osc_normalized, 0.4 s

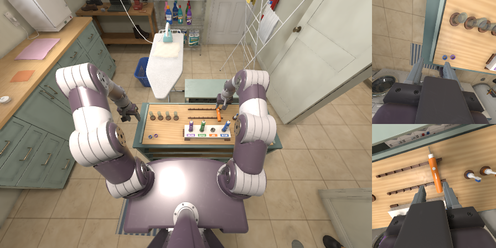R 564 -251 137, 14 -1 -99, -7 -100 0, 46. L 427 328 189, 0 0 -100, 0 -100 0, 52. Base. Head 0 60. Camera 10 1 854, 49 0 -87, 0 -100 0

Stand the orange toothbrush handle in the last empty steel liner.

[0.160, -0.054, -0.282, 0.014, 0.265, 0.085, 0.02, 0.002, -0.001, 0.000, 0.000, 0.000, 0.000, -0.10, 0.000, 0.000, 0.000, 0.000, 0.000]
